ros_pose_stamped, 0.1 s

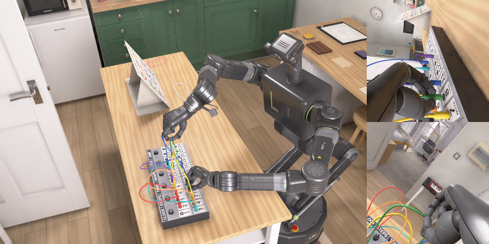R 704 41 322, 34 0 -94, 94 -2 34, 0, tips 18 40 107, 19 52 108, 6 45 62, -10 43 56, -22 42 51. L 662 89 87, 59 -32 -74, 27 94 -20, 4, tips 14 -36 124, 24 -56 125, 6 -54 125, -10 -43 56, -22 -42 51. Base. Camera 1099 955 1213, -35 -70 -63, -87 49 -6
right_pose: {position: {x: 0.7038, y: 0.0414, z: 0.3221}, orientation: {x: 0.702, y: 0.691, z: 0.122, w: 0.123}}
right_gripper: {position: 0.0000}
right_thumb: {thumb_x: 0.0179, thumb_y: 0.0396, thumb_z: 0.1070}
right_index: {index_x: 0.0191, index_y: 0.0516, index_z: 0.1083}
right_middle: {middle_x: 0.0063, middle_y: 0.0453, middle_z: 0.0623}
right_ring: {ring_x: -0.0102, ring_y: 0.0435, ring_z: 0.0557}
right_little: {little_x: -0.0220, little_y: 0.0420, little_z: 0.0508}
left_pose: {position: {x: 0.6618, y: 0.0888, z: 0.0874}, orientation: {x: 0.094, y: 0.929, z: -0.140, w: 0.330}}
left_gripper: {position: 0.0035}
left_thumb: {thumb_x: 0.0143, thumb_y: -0.0364, thumb_z: 0.1237}
left_index: {index_x: 0.0236, index_y: -0.0556, index_z: 0.1254}
left_middle: {middle_x: 0.0062, middle_y: -0.0542, middle_z: 0.1252}
left_ring: {ring_x: -0.0102, ring_y: -0.0432, ring_z: 0.0559}
left_little: {little_x: -0.0218, little_y: -0.0416, little_z: 0.0507}
base: {forward: 0.0000, left: 0.0000, turn_left: 0.000}

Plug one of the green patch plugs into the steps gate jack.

right_pose: {position: {x: 0.7040, y: 0.0415, z: 0.3222}, orientation: {x: 0.702, y: 0.691, z: 0.122, w: 0.123}}
right_thumb: {thumb_x: 0.0208, thumb_y: 0.0611, thumb_z: 0.0916}
right_index: {index_x: 0.0237, index_y: 0.0323, index_z: 0.0930}
right_middle: {middle_x: 0.0063, middle_y: 0.0446, middle_z: 0.0630}
right_ring: {ring_x: -0.0103, ring_y: 0.0437, ring_z: 0.0556}
right_little: {little_x: -0.0216, little_y: 0.0420, little_z: 0.0507}
left_pose: {position: {x: 0.6608, y: 0.0888, z: 0.0866}, orientation: {x: 0.095, y: 0.929, z: -0.139, w: 0.329}}
left_gripper: {position: 0.0000}
left_thumb: {thumb_x: 0.0153, thumb_y: -0.0424, thumb_z: 0.1227}
left_index: {index_x: 0.0226, index_y: -0.0536, index_z: 0.1244}
left_middle: {middle_x: 0.0063, middle_y: -0.0542, middle_z: 0.1242}
left_ring: {ring_x: -0.0102, ring_y: -0.0432, ring_z: 0.0589}
left_little: {little_x: -0.0207, little_y: -0.0406, little_z: 0.0537}
